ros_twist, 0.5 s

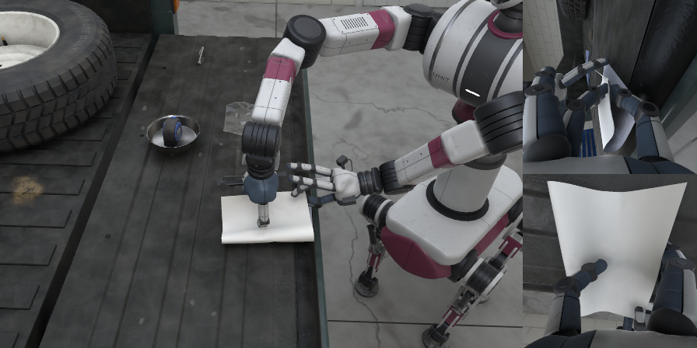R 728 -201 27, 0 1 -100, -53 -85 -1, 77, tips 0 -13 143, 23 74 147, 0 82 143, -23 82 144. L 612 -182 36, 69 -67 -28, -24 15 -96, 0, tips 0 8 145, 23 -82 144, 0 -7 149, -23 -88 141. Camera 1270 354 882, -51 -53 -68, -73 69 2

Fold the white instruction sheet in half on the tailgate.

right_twist: {linear: {x: -0.001, y: 0.001, z: -0.002}, angular: {x: -0.05, y: 0.03, z: 0.00}}
right_gripper: {position: 0.077}
right_thumb: {thumb_x: 0.000, thumb_y: 0.000, thumb_z: 0.000}
right_index: {index_x: 0.000, index_y: 0.000, index_z: 0.000}
right_middle: {middle_x: 0.000, middle_y: 0.000, middle_z: 0.000}
right_ring: {ring_x: 0.000, ring_y: 0.000, ring_z: 0.000}
left_twist: {linear: {x: 0.000, y: 0.000, z: 0.000}, angular: {x: 0.00, y: 0.00, z: 0.00}}
left_gripper: {position: 0.000}
left_thumb: {thumb_x: 0.000, thumb_y: 0.000, thumb_z: 0.000}
left_index: {index_x: 0.000, index_y: 0.000, index_z: 0.000}
left_middle: {middle_x: 0.000, middle_y: 0.000, middle_z: 0.000}
left_ring: {ring_x: 0.000, ring_y: 0.000, ring_z: 0.000}
